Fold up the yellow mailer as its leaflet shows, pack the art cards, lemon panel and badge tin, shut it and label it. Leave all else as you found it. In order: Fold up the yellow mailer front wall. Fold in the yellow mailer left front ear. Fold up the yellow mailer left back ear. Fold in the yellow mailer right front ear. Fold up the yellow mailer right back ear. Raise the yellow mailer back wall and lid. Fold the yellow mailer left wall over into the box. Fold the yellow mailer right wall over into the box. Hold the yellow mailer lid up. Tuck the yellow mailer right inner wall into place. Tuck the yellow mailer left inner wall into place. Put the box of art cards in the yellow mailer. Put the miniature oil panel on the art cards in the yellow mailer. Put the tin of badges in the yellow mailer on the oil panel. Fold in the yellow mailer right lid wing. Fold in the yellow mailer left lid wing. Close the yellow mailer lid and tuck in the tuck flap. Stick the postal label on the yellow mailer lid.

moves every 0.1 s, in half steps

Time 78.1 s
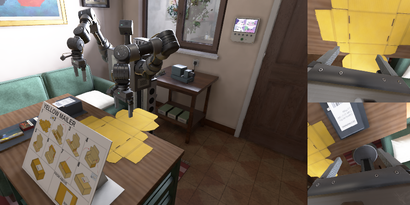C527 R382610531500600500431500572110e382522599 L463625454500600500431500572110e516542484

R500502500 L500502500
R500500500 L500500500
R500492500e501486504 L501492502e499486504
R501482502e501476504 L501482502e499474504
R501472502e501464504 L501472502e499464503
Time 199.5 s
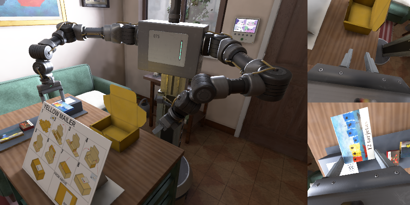C527 R362632478516598488442500419090e363544548 L506623416452581533557500582036e595553403

R615506479e500492445
R615506479
R614506479
R612508480
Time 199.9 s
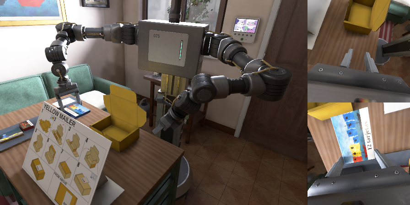C527 R389632473516598488442499419090e363544545 L506623416452581533557500582036e595553403

R613506477499498496500
R613508477499496498500e516500365
R609510472e524500352
R603514462e537504334
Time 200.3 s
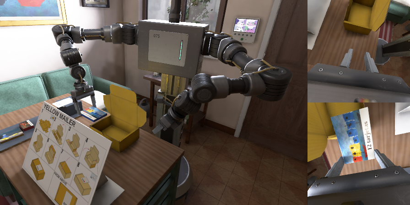C527 R410633468515598488443499418090e364546531 L506623416452581533557500582036e595553403

R600518452e548508328
R596520447
R592520447
R577530460
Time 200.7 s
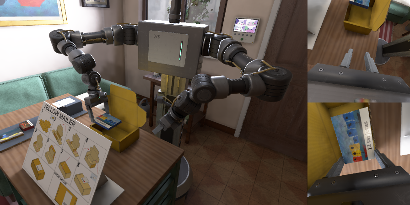C527 R432637456516598488443499418090e371550508 L506623416452581533557500582036e595553403

R560542477
R535556492
R518566502
R504574505e545536442
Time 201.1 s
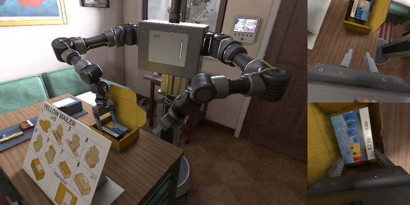C527 R441647453516598488443499418090e377558498 L506623416452581533557500582036e595553403

R499574504e545536446
R496552501
R497530503
R498514501
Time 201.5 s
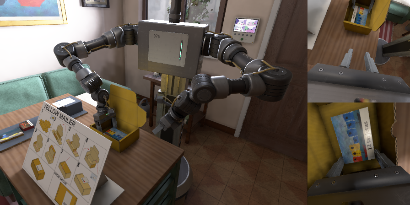C527 R442658453516598488443499418090e379565498 L506623416452581533557500582036e595553403

R497508503499500498509
R497508503
R497508503
hold
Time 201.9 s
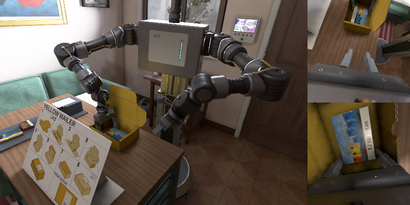C527 R442659453517598488443500418099e379565498 L506623416452581533557500582036e595553403

hold
hold
hold
R497504503500498500500
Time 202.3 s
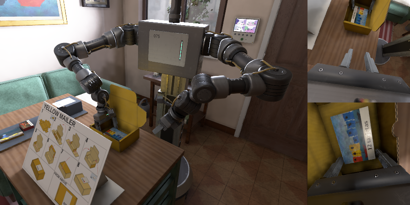C527 R442659453517598488443500418099e379565498 L506623416452581533557500582036e595553403

R496482501
R496440501
R491414503500500500491
R475418509501498502500
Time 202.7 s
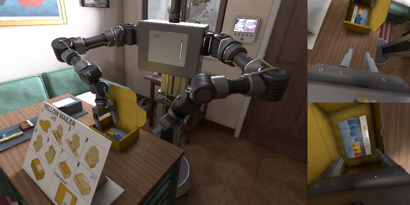C527 R441645453516598488443499418093e377558499 L506623416452581533557500582036e595553403

R451438511500488506500
R423460516498472511500
R402480517497462516500e504454486
R390494513498462518500e504458486
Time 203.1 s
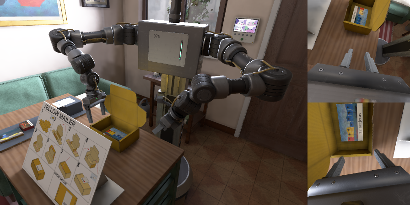C527 R424637456509599489462494408090e371549507 L506623416452581533557500582036e595553403

R381502506498462520500
R382506497498462520500
R383508488498462518500
R381510482498462518500
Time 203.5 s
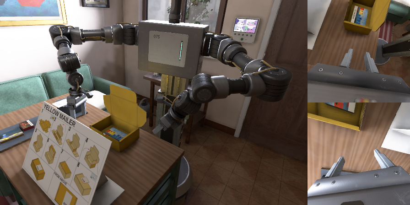C527 R403637455500599489486489402090e368545516 L506623416452581533557500582036e596553403

R381512482498464518500
R383512482498464518500e516484454
R383512482498462518500
R385510479497462520500
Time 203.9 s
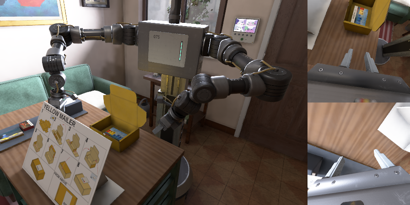C527 R375639451489598486518488402090e366544519 L506623416452581533557500582036e596553403

R385512481497462520500
R385514481498462518500
R385512481498464518500
R385512479496464518500e519496445
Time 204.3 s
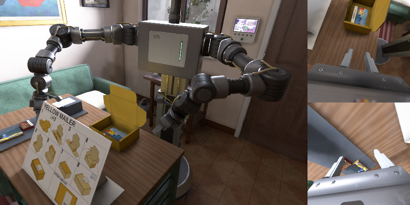C527 R350641447480596481545491411090e366545520 L506623416452581533557500582036e596553403

R385512479496462518500e521496438
R386512478496462518500
R386514478498464518500
R386516476498464518500
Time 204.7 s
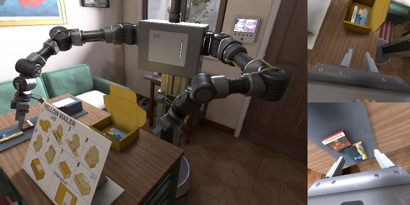C527 R329642443475593474566497425090e368548514 L506623416452581533557500582036e595553403

R413512482496472514500
R458510489496486508500e521516452
R490508497499496503500
hold
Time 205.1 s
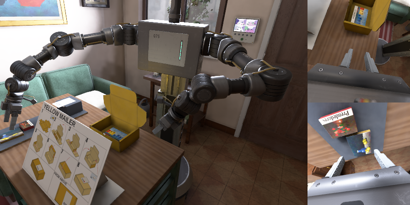C527 R317643441473591470575501434090e371554510 L506623416452581533557500582036e595553403

hold
hold
hold
R499508498
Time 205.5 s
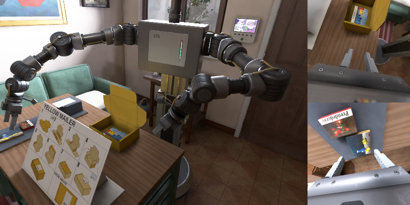C527 R318643441472591470575501434090e371553510 L506623416452581533557500582036e595553403

hold
hold
hold
R493536492499502498500
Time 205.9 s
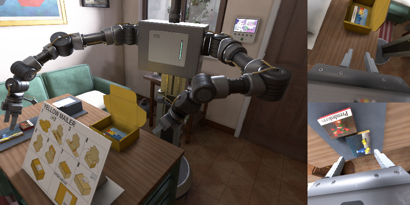C527 R318643441472591470575501434090e371554509 L506623416452581533557500582036e595553403

R486564486499504498500
R492570488
R495556493
R497532499
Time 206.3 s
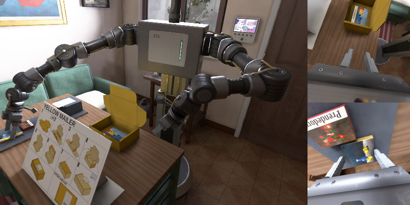C527 R316656438473592470574500433090e378567500 L506624415452581533557500582036e595553403

R498514501
hold
R496506499500500500497
R496506499
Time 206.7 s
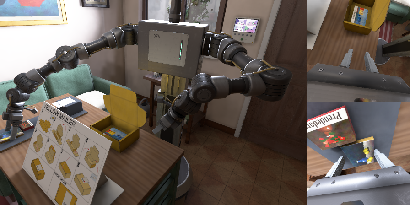C527 R316656438472591470574500432087e379569499 L506623416452581533557500582036e595553403

hold
R496504501500500500497
hold
R498506501500500500497
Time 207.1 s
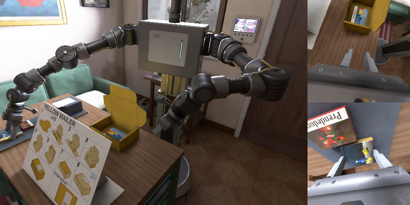C527 R316656439472591470574501433081e379569500 L506623416452581533557500582036e595553403

hold
R497506499499500498497
hold
R497506499500500500497
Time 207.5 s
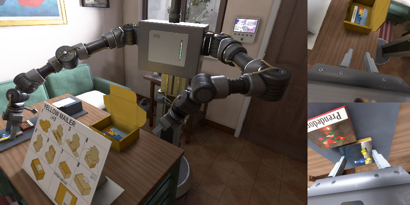C527 R316656438473591470574500433075e379569499 L506623416452581533557500582036e595553403

hold
R498506501500500500497
hold
hold
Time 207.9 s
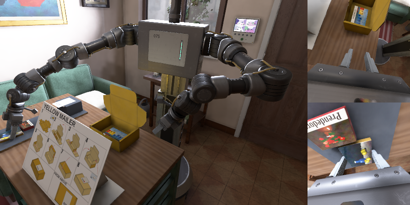C527 R316656439472591470574501433075e379568500 L506623416452581533557500582036e595553403

R497500499
R497478499
R496456499
R496464501
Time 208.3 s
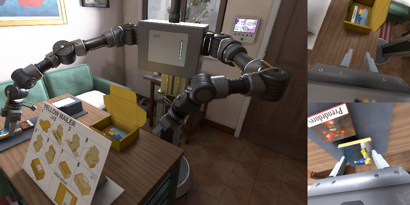C527 R316650438472591470574501432075e376563502 L506623416452581533557500582036e595553403

hold
R500504500499500498500
hold
R503506501499502498500
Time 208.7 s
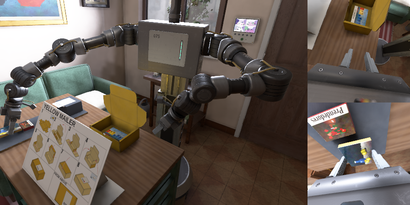C527 R316649438472591470574500432075e375561503 L506623416452581533557500582036e595553403

R532504512499514498500
R564498520500526500500e478462533
R585490525500532500500e480464534
R597488529500536500500e491468512
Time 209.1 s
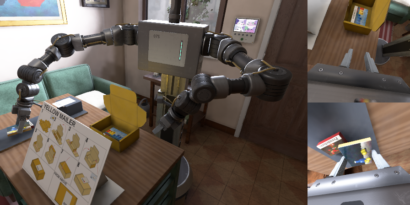C527 R328648442468591475562500422075e369556514 L506623416452581533557500582036e595553403

R609488532500542500500
R611490533500544500500
R613492532499544498500
R609492534499544498500
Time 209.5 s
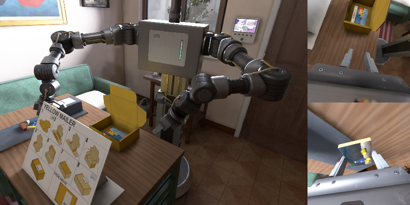C527 R355644449461591487531499405075e368553518 L506623416452581533557500582036e595553403

R610492536501542497500e537488400
R611494533501542497500e548472377
R611492533502544499500e562456357
R610492536502546499500e575448351
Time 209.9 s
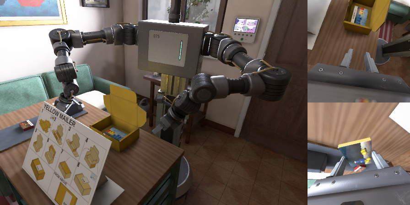C527 R379642455459591499501499400075e372549506 L506623416452581533557500582036e595553403

R608490536502546499500e587446351
R611490537502546499500e601448352 Le527502505
R609492534503544501500e615450356 Le527502505
R607492520504538501500e631450359
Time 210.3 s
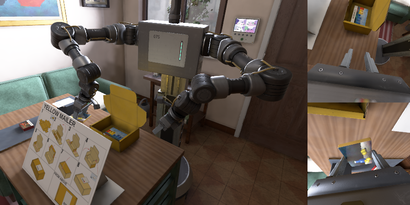C527 R403639461461591511470499405075e384539486 L506623416452581533557500582036e595553403

R606496501504532499500e637460371
R605500478502526499500e635484389
R604504464502520499500e643496399
R606504457502518499500e649488405
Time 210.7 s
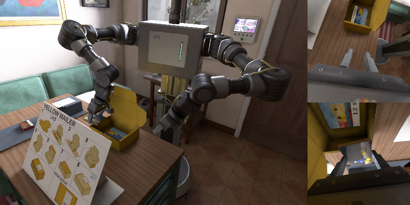C527 R426638456464591519453500412075e403535468 L506623416452581533557500582036e595553403

R606504457500518500500e649498418
R601510462500516500500e642510433
R589518471500514500500e638518445
R564532482e614530458
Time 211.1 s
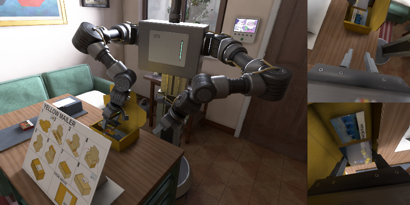C527 R445640448466591523444500417075e424535457 L506623416452581533557500582036e595552403

R539554497
R514568504
R502566506
R495544504
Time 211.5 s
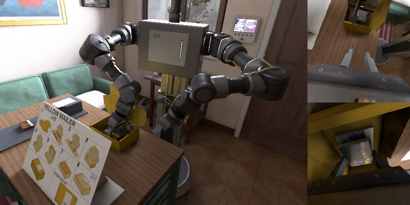C527 R451652447467591523443500418075e430546455 L506623416452581533557500582036e595552403

R497524503
R495510504
R495506504500500500509
hold
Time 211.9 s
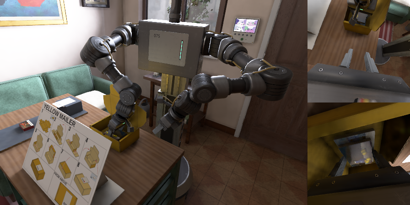C527 R451655447467591523443500418079e431548455 L506623416452581533557500582036e595552403

hold
hold
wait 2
R493460505
R487420505501498502507e532436489
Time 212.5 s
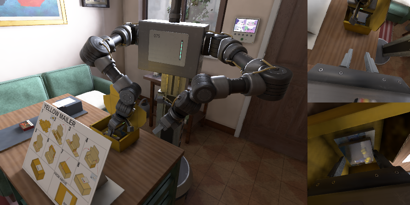C527 R451652447467592523443500418084e430546455 L506623416452581533557500582036e595552403

R466418512500492500500e513424495
R440440523500486500500
R409464530501478497500
R385484534501472496500
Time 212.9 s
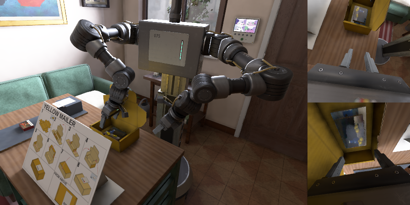C527 R440638450466592520452501413091e419532459 L507623416452581533557500582036e595552403

R375496535501468496500
R376500533501468496500
R377502524501462496500e441496542
R374506517501456496500e429510557
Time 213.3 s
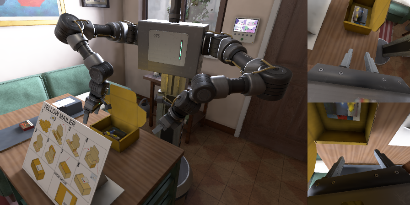C527 R415637456466593512474503403091e397529474 L506623416452581533557500582036e595552403

R371510512500454494500e435518561
R369512508502454493500e437520569
R372512505502452493500e446526570
R375512506500452494500e453534572
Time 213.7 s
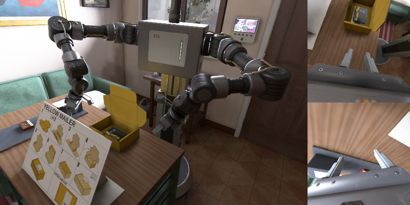C527 R388639458468595502508504400091e375535499 L506623416452581533557500582036e595552403

R374512504500452494500e465534563
R372512505500452494500e476526553
R374514504499452492500
R375512501499452492500
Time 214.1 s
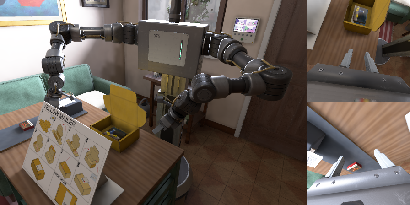C527 R364640459473596494537504407091e366541521 L506623416452581533557500583036e595552403

R377512501499452492500e500510489
R379512500499454492500
R381514499501454491500
R385514498500456494500
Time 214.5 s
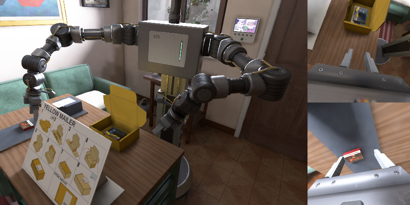C527 R335642461483598486569501427091e365545525 L506623416452581533557500582036e596553403

R428510495499470496500
R476508493
hold
hold
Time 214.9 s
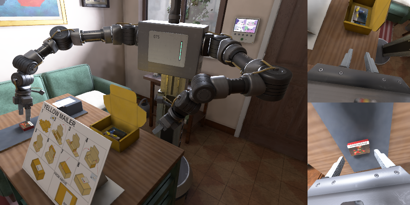C527 R325643461487598484578500437091e366548520 L506623416452581533557500582036e595553403

hold
hold
R495536493
R495564491
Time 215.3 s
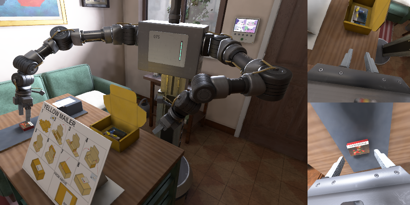C527 R325645460486598484578500437091e367549519 L506623416452581533557500582036e595553403

R497572492
R498556494
R497534499
hold
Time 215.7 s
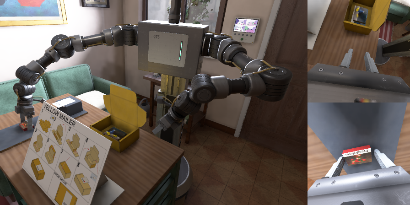C527 R325656459487598484578500437091e370558514 L506623415452581533557500582036e595553403

hold
R498504501499502498497
hold
hold
